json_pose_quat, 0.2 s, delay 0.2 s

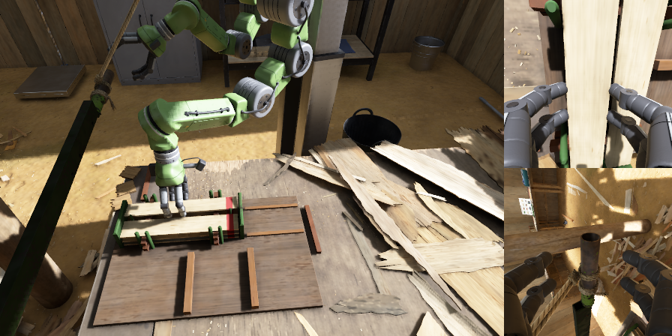R 519 -15 1008, 87 4 -50, -50 -2 -87, 81, tips 18 -49 147, 18 48 146, -18 49 146, -18 -49 147. L 448 423 788, 3 19 -98, 22 96 19, 46, tips 18 31 146, 18 -31 146, -18 -31 146, -18 31 146. Base. Camera 413 994 1438, -21 -69 -69, -95 30 0
{"right": {"position": [0.519, -0.015, 1.008], "rotation": [0.362, -0.624, 0.599, -0.347], "gripper": 0.081, "thumb": [0.018, -0.049, 0.147], "index": [0.018, 0.048, 0.146], "middle": [-0.018, 0.049, 0.146], "ring": [-0.018, -0.049, 0.147]}, "left": {"position": [0.448, 0.423, 0.788], "rotation": [0.007, 0.111, 0.989, 0.096], "gripper": 0.046, "thumb": [0.018, 0.031, 0.146], "index": [0.018, -0.031, 0.146], "middle": [-0.018, -0.031, 0.146], "ring": [-0.018, 0.031, 0.146]}, "base": [0.000, 0.000, 0.000]}

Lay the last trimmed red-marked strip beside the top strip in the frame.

{"right": {"index": [0.018, 0.049, 0.146], "ring": [-0.018, -0.049, 0.146]}, "left": {"rotation": [0.007, 0.111, 0.989, 0.097], "gripper": 0.049, "thumb": [0.018, 0.033, 0.146], "index": [0.018, -0.032, 0.146], "middle": [-0.018, -0.032, 0.146], "ring": [-0.018, 0.033, 0.146]}}
